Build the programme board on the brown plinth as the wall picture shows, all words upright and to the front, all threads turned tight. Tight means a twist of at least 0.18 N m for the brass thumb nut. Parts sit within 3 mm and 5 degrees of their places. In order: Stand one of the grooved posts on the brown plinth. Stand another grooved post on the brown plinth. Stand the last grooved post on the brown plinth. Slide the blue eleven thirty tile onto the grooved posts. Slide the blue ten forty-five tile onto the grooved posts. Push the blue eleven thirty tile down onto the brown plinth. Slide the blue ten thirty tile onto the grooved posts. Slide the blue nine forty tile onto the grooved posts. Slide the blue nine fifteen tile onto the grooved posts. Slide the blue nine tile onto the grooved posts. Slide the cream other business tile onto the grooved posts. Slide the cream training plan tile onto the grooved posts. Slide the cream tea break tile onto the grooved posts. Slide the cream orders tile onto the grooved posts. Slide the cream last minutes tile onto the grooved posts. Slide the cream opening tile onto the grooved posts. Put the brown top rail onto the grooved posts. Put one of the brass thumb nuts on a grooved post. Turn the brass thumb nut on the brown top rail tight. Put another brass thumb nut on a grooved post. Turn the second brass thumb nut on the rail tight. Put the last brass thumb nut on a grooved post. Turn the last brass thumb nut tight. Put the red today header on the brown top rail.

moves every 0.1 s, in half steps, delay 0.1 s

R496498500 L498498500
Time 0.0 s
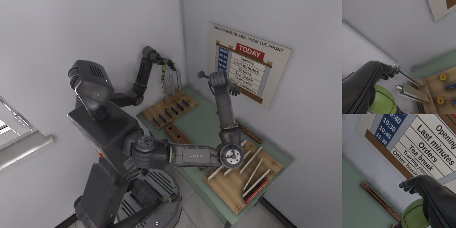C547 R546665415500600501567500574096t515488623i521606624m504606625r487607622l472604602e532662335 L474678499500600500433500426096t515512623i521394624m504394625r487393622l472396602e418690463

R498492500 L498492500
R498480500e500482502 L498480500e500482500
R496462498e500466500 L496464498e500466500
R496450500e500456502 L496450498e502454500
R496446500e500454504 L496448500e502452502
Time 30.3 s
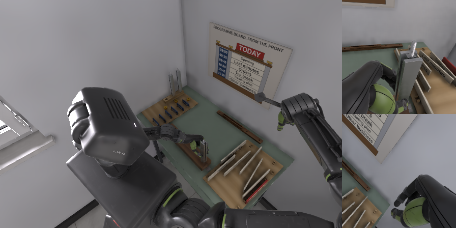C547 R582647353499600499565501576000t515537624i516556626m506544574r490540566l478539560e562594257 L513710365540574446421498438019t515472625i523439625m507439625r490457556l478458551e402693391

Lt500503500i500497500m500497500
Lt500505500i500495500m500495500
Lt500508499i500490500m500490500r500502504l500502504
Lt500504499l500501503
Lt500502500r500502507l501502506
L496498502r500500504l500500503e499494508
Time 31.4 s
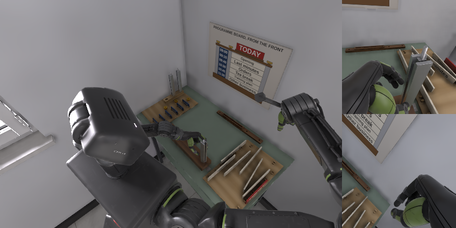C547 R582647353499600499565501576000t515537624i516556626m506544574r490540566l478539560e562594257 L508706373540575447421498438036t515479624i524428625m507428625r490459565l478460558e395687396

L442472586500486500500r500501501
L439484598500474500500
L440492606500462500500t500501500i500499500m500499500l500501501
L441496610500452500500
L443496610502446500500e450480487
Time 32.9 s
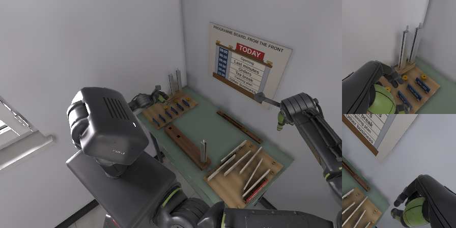C547 R582647353499600499565501576000t515537624i516556626m506544574r490540566l478539560e562594258 L466697466560576524538499408038t515479624i524427625m507427625r490460566l479461560e379679398

L469490612500460500500
L478494605500472500500e557488533
L496502585500484502500
L512508561500492502500
L524512538
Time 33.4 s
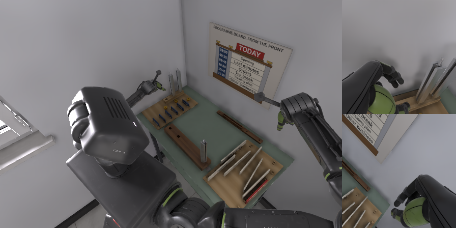C547 R582647353499600499565501576000t515537624i516556626m506544574r490540566l478539560e562594257 L461697491553576537559499419038t515480624i524427625m507427625r490460566l479461560e394677405

L526512524502500500500
L519508508
hold
L500498498
hold
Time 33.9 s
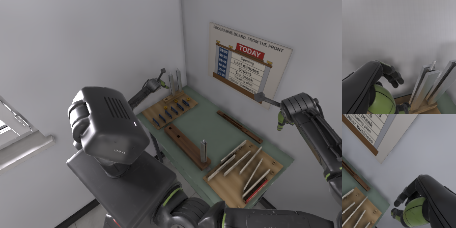C547 R582647353499600499565501576000t515537624i516556626m506544574r490540566l478539560e562594257 L466700495553576538559499419038t515480624i524427625m507427625r490460566l479461560e399678406

L500498500
L509504505
L519510514
L532518523
L539520528
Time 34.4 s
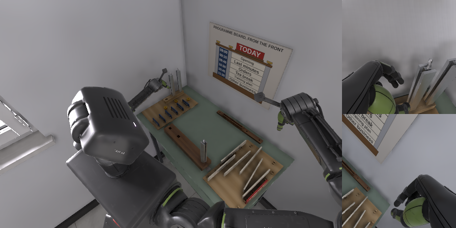C547 R582647353499600499565501576000t515537624i516556626m506544574r490540566l478539560e562594257 L471703499553576538559499419038t515480624i524427625m507427625r490460566l479461560e405677407

L534520523
L526512516
L513504509
hold
L498498498500502500500
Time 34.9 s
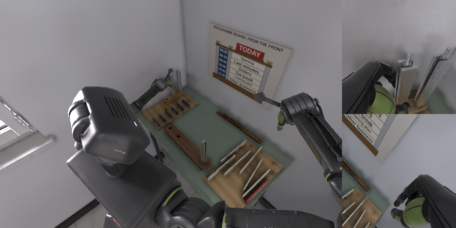C547 R582647353499600499565501576000t515537624i516556626m506544574r490540566l478539560e562594257 L476706503553576538559499419038t515480624i524427625m507427625r490460566l479461560e413676408

Lt500495500i500505500m500504500
hold
Li500505500m500504500
L498498498t500496500i500505500m500504500
Li500505500m500504500
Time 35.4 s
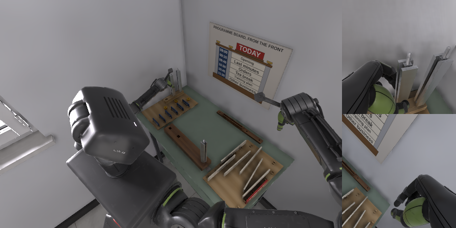C547 R582647353499600499565501576000t515537624i516556626m506544574r490540566l478539560e562594257 L476706503553576537558499419027t515474624i524433625m507432625r490460566l479461560e413676408

Lt500496500i500505500m500504500
Lt500496500i500505500m500504500
Lt500496500i500505500m500504500
Lt500501500i500500499m500504501
Lt500498499i500502499m499500500
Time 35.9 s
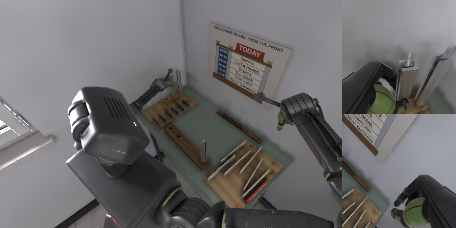C547 R582647353499600499565501576000t515537624i516556626m506544574r490540566l478539560e562594257 L475706503553576537558499419020t515472625i524438626m507437625r490460566l479461560e413676408

Lt500491498i499504499m499502499r500500499l500499498
Lt501485496i499507498m500504497r500500497l501500497
Lt501485496i499508498m500506497l501500497
Lr500500497l501499497
Li499508498r500500497l501499497
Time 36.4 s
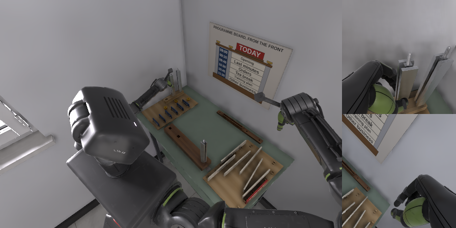C547 R582647353499600499565501576000t515537624i516556626m506544574r490540566l478539560e562594257 L475706503553576537558499419018t515470624i524438625m506437625r490460563l479461556e413676408

Lr500500497
Lr500500497l500500498
L498494498
L498482498t502486496r500499497l500500498
L498462498
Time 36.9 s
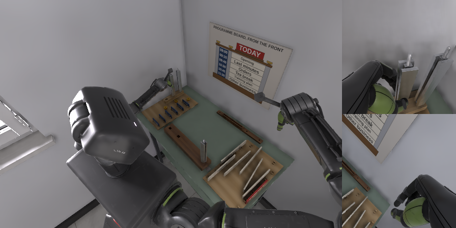C547 R582647353499600499565501576000t515537624i516556626m506544574r490540566l478539560e562594257 L475705503553576537558499419018t515470624i524438626m506437625r491460559l479460553e413676408

L500440498e495480515
L499426490500502500500r499499499l500499499
L499418468500510500500
L502416441500522500500
L504424415500540500500r500499499l500499499
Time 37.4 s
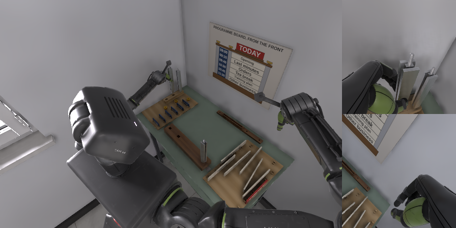C547 R582647353499600499565501576000t515537624i516556626m506544574r490540566l478539560e562594257 L476684494557576531549500413017t515470624i524438626m506437625r490459557l478459552e407672411

L504438397500554500500e417492494
L503454387500562500500e411488491
L505468383500566498500e414486486
L508482381500568498500e422484486
L508490381500568500500
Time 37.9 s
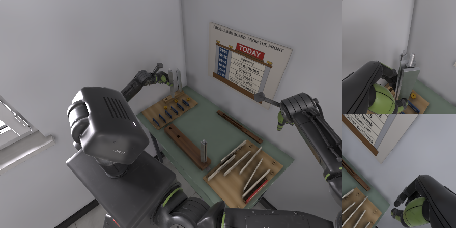C547 R582647353499600499565501576000t515537624i516556626m506544574r490540566l478539560e562594257 L478676462564576495493500400017t515470624i524438626m506437625r490458556l478458551e384669408

L506498381498566500500
L508506379498566500500
L508516379500568498500
L508524381500566498500
L509534385498562498500
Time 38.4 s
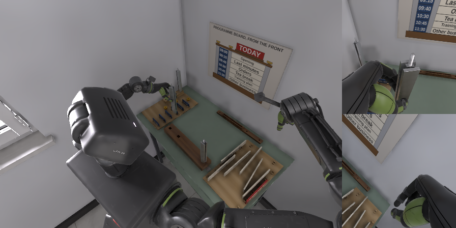C547 R582647353499600499565501576000t515537624i516556626m506544574r490540566l478539560e562594257 L480679431552577462442499419017t515470624i524438626m506437625r490458556l478458551e373666404

L507546389498556500500
L505556407500540498500
L503560429500522498500t504486496i498508497r500499500
L502552460498510500500
L501538486
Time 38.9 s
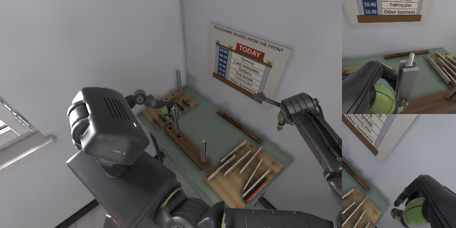C547 R582647353499600499565501576000t515537624i516556626m506544574r490540566l478539560e562594257 L481694409538576447419499441018t515470624i524438625m506437625r490457556l478458551e371672399

L500520498
L498506500
hold
hold
hold
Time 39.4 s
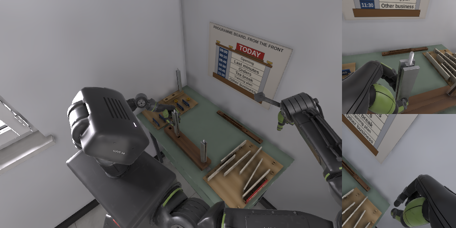C547 R582647353499600499565501576000t515537624i516556626m506544574r490540566l478539560e562594257 L481697409538576447419499441018t516470624i523438625m506437624r490457556l478458551e371673398

hold
hold
L500496498
Lt502486496
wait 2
L500504500500498498500
L500510502498494496500
L500508502
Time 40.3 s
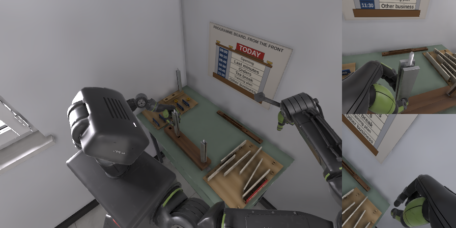C547 R582647353499600499565501576000t515537624i516556626m506544574r490540566l478539560e562594257 L481698409539575447420499440018t515470624i523438625m506437624r490457556l478458551e371674398

hold
hold
hold
hold
L500496498498498500500
hold
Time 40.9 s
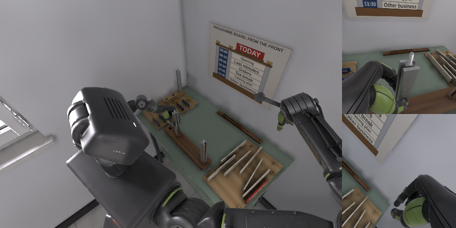C547 R582647353499600499565501576000t515537624i516556626m506544574r490540566l478539560e562594257 L482698409541574447421499438017t515470624i523438625m506437624r490457556l478458551e371674397

hold
hold
L498498496
L498500496
L498506498t501486496i499508498
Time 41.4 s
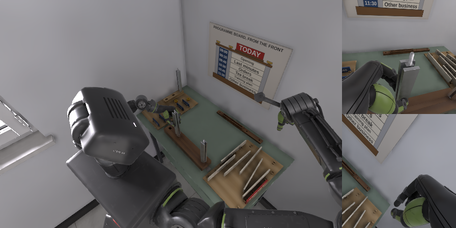C547 R582647353499600499565501576000t515537624i516556626m506544574r490540566l478539560e562594257 L481699409541574447422499438017t515470624i523438625m506437624r490457556l478458551e371674397

L498512500
L498520498
L498524498
L500524498
L500518498
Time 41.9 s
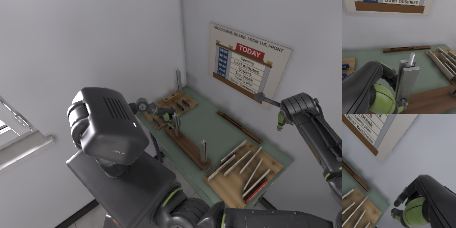C547 R582647353499600499565501576000t515537624i516556626m506544574r490540566l478539560e562594257 L481704409541574447421498438017t515470624i524438626m506437625r490457556l478458551e371676395

L498510500
L498502500
hold
hold
Lt501493498i499504499m500503499
Lt501500500i500501500m500501500
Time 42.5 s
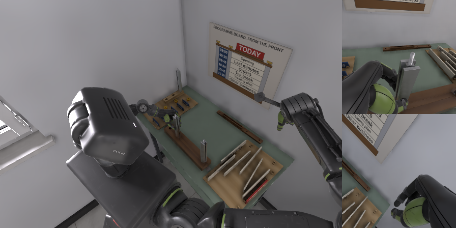C547 R582647353499600499565501576000t515537624i516556626m506544574r490540566l478539560e562594257 L481706409541574447422499438018t515471624i523438626m506437625r490457556l478458551e371677395

Lt500502500i500498500m500498500
Lt500504500i500496500m500496500
Lt500508500i500489500m500491500r500501502l500501501
Lr500502504l501503503
Lt500504500i500494499r500501503l501502505
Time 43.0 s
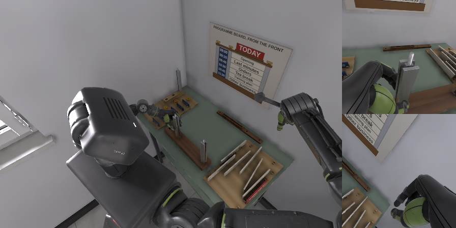C547 R582647353499600499565501576000t515537624i516556626m506544574r490540566l478539560e562594257 L481706409541574447422499438034t515478624i524428626m506429625r490458558l478460552e371677395

Li500499499r500501506l500501503
Ll500500502
Lr500501505l500500502
L494494505r500500502
L485488516r500500502l500500502
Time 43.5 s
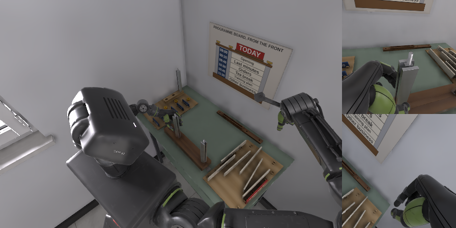C547 R582647353499600499565501576000t515537624i516556626m506544574r490540566l478539560e562594258 L481706410541574447422499438037t515479624i524427625m506428625r490460565l478461557e371676395

L477480528
L470474537l500500502
L461464554500494500500
L453456573500484500500
L454452587500468500500i500499500m500499500l501500501
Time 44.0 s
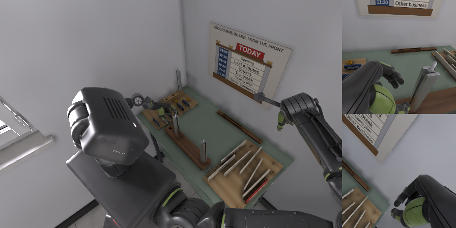C547 R582647353499600499565501576000t515537624i516556626m506544574r490540566l478539560e562594257 L472698423544574449425499434037t515479624i524427625m506428625r490460566l478461559e366669397

L461456592500450500500
L469462593502442500500
L477468593502438500500
L485474594500438502500
L489478596500438502500t500501500
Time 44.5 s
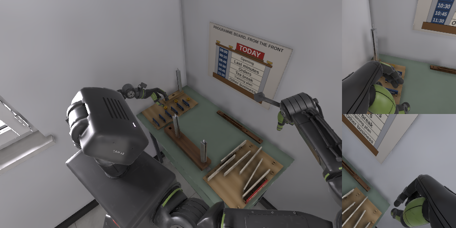C547 R582647353499600499565501576000t515537624i516556626m506544574r490540566l478539560e562594257 L465689450562575478468498405038t515479624i524427625m506427625r490460566l479461560e362662399

L494486597500436502500
L498496599502436502500
L506504598502436502500
L512510597500436502500
L520518597500438502500
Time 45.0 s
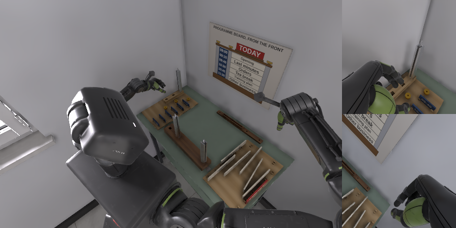C547 R582647353499600499565501576000t515537624i516556626m506544574r490540566l478539560e562594258 L465689482562576519531498405039t515480624i524427625m506427625r490460566l479461560e382674404

L530526596500440502500
L543534588500452502500
L553536573502470502500
L551532553502484502500
L541522532
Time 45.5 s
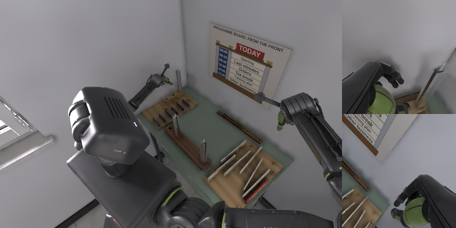C547 R582647353499600499565501576000t515537624i516556626m506544574r490540566l478539560e562594257 L475698503553576537559499419039t515480624i524427625m506427625r490460566l479461560e413675409

L528512515
hold
hold
hold
L500500498
L506502501
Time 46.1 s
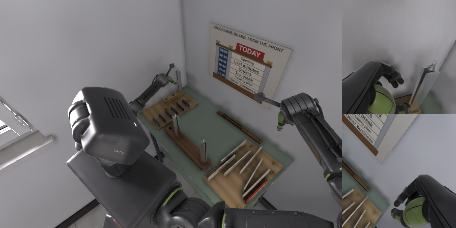C547 R582647353499600499565501576000t515537624i516556626m506544574r490540566l478539560e562594257 L478699505552576538559500419039t515480624i524427625m506427625r490460566l479461560e418673409

L515508509
L526514520
L537522527
L539522526
L530516519
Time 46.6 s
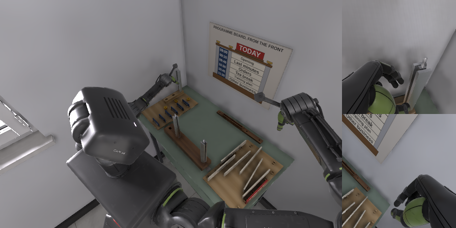C547 R582647353499600499565501576000t515537624i516556626m506544574r490540566l478539560e562594257 L486705511552576538559499419039t515480624i524427625m506427625r490460566l479461560e430667411

L517508510
L506502503
hold
hold
Lt500495500i500504500m500504500
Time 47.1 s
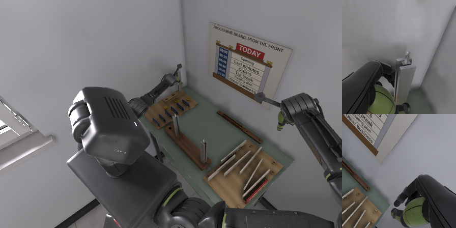C547 R582647353499600499565501576000t515537624i516556626m506544574r490540566l478539560e562594257 L489706513552576538559500419039t515480624i524427625m506427625r490460566l479461560e435663411

hold
Lt500495500m500504500
Lt500496500i500504500m500504500
Lt500496500m500504500
Lt500496500i500504500m500504500
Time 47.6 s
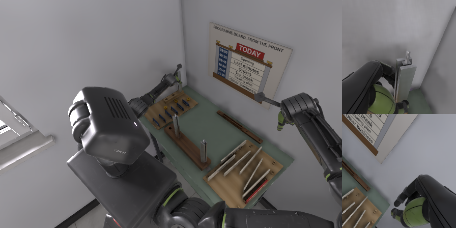C547 R582647353499600499565501576000t515537624i516556626m506544574r490540566l478539560e562594257 L489706513552576538559500419025t515473624i524433625m506433625r490460566l479461560e435663411

Lt500496500i500504500m500504500
Lt500496500i500504500m500504500
Lt500496500i500504500m500499500
Lt500497499i499500500m500501500
Lt501492497i499502499m500504498r500500498l500500498
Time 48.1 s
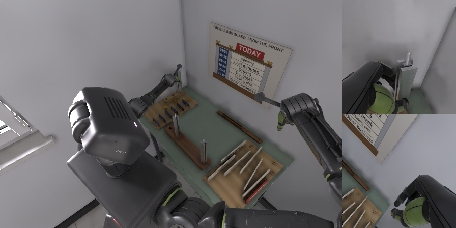C547 R582647353499600499565501576000t515537624i516556626m506544574r490540566l478539560e562594257 L489706513552576538559500419020t515470625i524436626m506435625r490460566l479461560e435663411

Lt501488496i499505498m500507497r500500497
Lt501487496i500507498m499507497l501500497
Lr500500497
Lr500500497l501500497
hold
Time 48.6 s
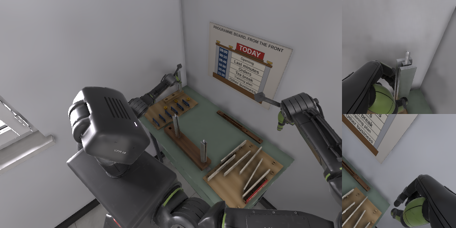C547 R582647353499600499565501576000t515537624i516556626m506544574r490540566l478539560e562594257 L489706513552576538559500419018t515469624i524436625m506436625r490460562l480461556e435663411

Lr500500497l500500498
Ll500500498
Lr500500497l500500498
L496496496
hold
Lr499499499l500499499
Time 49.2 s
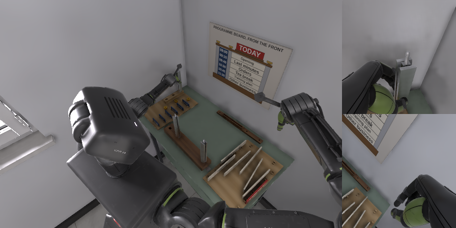C547 R582647353499600499565501576000t515537624i516556626m506544574r490540566l478539560e562594257 L489706512552576538559500419018t515469624i524436625m506436625r491460558l479461552e434664411

hold
hold
L498480496r500499499l500499499
L498462496
L498444496500502500500
L495432490r500498499l500499500
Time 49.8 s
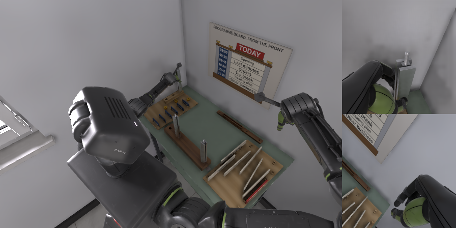C547 R582647353499600499565501576000t515537624i516556626m506544574r490540566l478539560e562594257 L489702512552576538559500419018t515469624i524436625m506436625r490459557l478459551e433664411

L487426473500510498500e454512507
L481430452500518498500e432526503
L473440428500534500500e409534499
L471448410500550500500e391532493
L468460401500560500500e385520491
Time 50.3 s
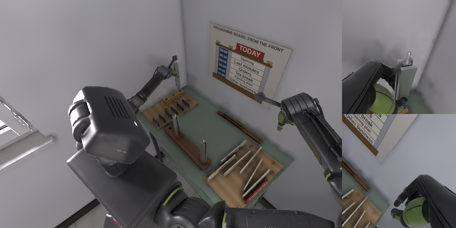C547 R582647353499600499565501576000t515537624i516556626m506544574r490540566l478539560e562594257 L484683497560576524538500408018t515469624i524436625m506436625r490457556l478458551e412671412

L470468396500566500500e386508487
L471478394500566498500e394498484
L471484394500566498500
L473492394500566500500
L475498392500568500500
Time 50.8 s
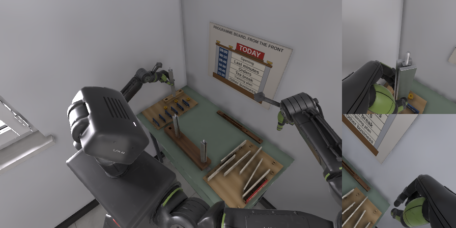C547 R582647353499600499565501576000t515537624i516556626m506544574r490540566l478539560e562594257 L477678470564576490485500401018t515469624i524436625m506436625r490457556l478458551e384670407

L475506394500568498500
L478512396498566498500
L479522394498562498500
L479532392500560498500
L483544407500546498500
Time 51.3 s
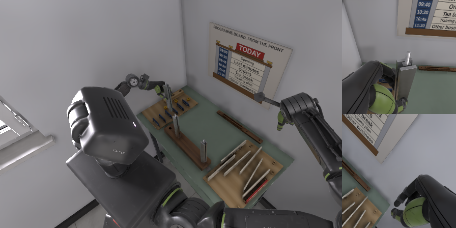C547 R582647353499600499565501576000t515537624i516556626m506544574r490540566l478539560e562594257 L471683440547576456432499426018t515469624i524436625m506436625r490457556l478458551e371669401

L487552429498528500500
L492550457498514500500
L496542480
L497528494
hold
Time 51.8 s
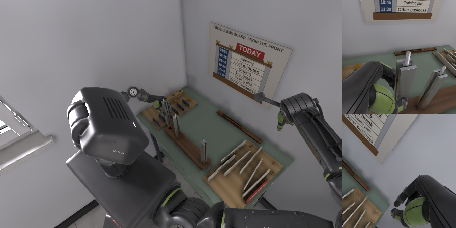C547 R582647353499600499565501576000t515537624i516556626m506544574r490540566l478539560e562594257 L468696426538576447420499441018t515469624i524436625m506436625r490457556l478458551e369673396

hold
L500496500
hold
L500502498
L502510498500498502500
L504510498
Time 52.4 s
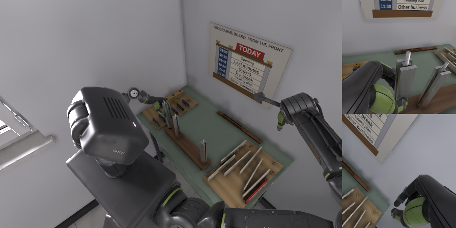C547 R582647353499600499565501576000t515537624i516556626m506544574r490540566l478539560e562594257 L469697426538576447420499440018t515469624i524436625m506436625r490457556l478458551e369674396

Lt503488497i498507498m500506498
hold
hold
hold
hold
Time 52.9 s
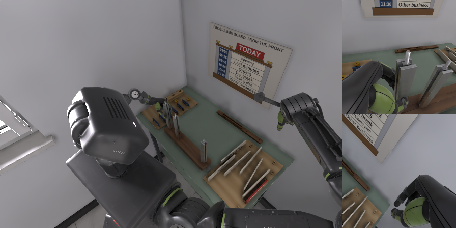C547 R582647353499600499565501576000t515537624i516556626m506544574r490540566l478539560e562594257 L469698426538576448420498440018t515469624i523436625m506437625r490457556l478458551e369674396

L500498500
hold
hold
L498498498502502500500
L498498496504506498500t501488496
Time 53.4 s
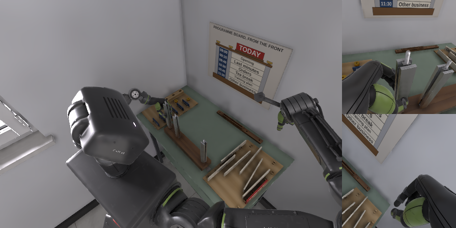C547 R582647353499600499565501576000t515537624i516556626m506544574r490540566l478539560e562594257 L469699426538577448419499441018t515469624i523436625m506437625r490457556l478458551e370674396

hold
hold
hold
L498498498498502500500
L498500498
